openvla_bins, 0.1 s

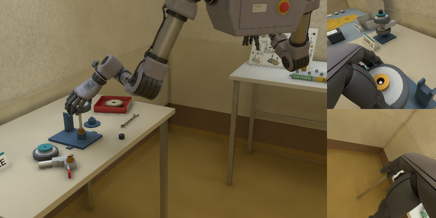R 451 -325 1925, 0 93 37, -33 -35 88, 96, tips 15 -12 123, 26 105 124, 5 106 125, -16 106 122, -40 102 103. L -358 -16 1584, -32 73 60, 68 -26 68, 95, tips 15 10 124, 25 -99 125, 5 -101 125, -15 -96 122, -38 -92 108. Base. Camera 737, 0 -93 -37

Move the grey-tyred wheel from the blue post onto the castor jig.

128 128 128 128 128 128 255 128 128 128 128 128 128 128 128 128 128 128 128 128 128 128 128 133 130 128 128 128 215 128 128 128 129 128 128 128 128 128 128 128 128 128 128 128 128 128 128
